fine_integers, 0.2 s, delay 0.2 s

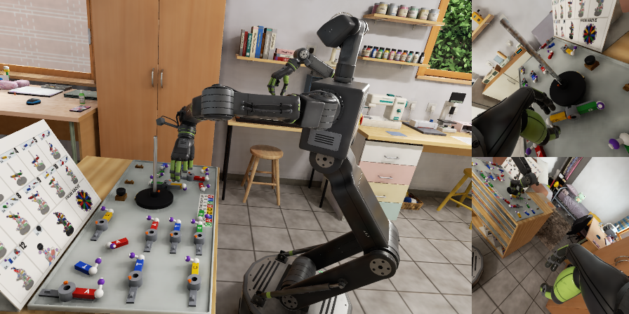R 362 -330 309, 0 0 -100, 70 71 0, 32, tips 15 23 124, 24 70 126, 6 70 125, -10 40 66, -21 39 60. L 457 361 66, -1 0 -100, 44 -90 0, 31, tips 15 -24 125, 24 -70 126, 6 -70 125, -10 -40 66, -21 -39 59. Base. Camera -123 1149 547, 39 -84 -37, -88 -45 11
36162,-32960,30889,-11955,-28995,-44,3159,1473,2341,12411,2387,6987,12561,606,7013,12495,-954,4021,6579,-2138,3911,5955,45672,36074,6568,-30593,-7041,104,3095,1466,-2385,12483,2363,-6987,12575,636,-6972,12522,-983,-3998,6571,-2118,-3937,5916,0,0,0

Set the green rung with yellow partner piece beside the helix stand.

36130,-32957,30895,-11953,-28996,-39,3191,1458,2342,12413,2393,7072,12573,605,7017,12491,-959,4032,6536,-2108,3925,5924,44799,37075,7289,-31060,-5142,-115,3099,1475,-2393,12483,2424,-6961,12536,639,-7050,12534,-988,-3990,6567,-2175,-3944,5838,-4,-6,-1
